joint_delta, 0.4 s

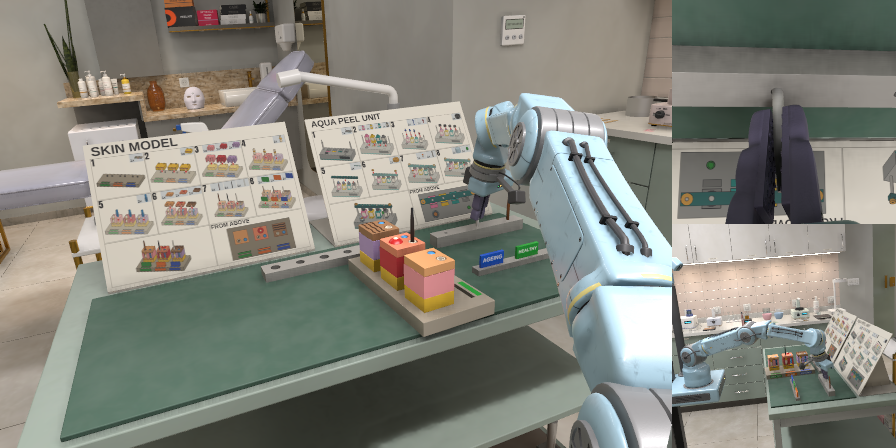R joints 31 66 12 35 -26 82 -67, 728 -326 62, 22 6 -97, -29 96 -1, 5. Torso joints 489. Camera -77 265 409, 89 -30 -34, -34 -94 -7

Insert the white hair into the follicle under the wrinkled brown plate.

R487468486453478596471495
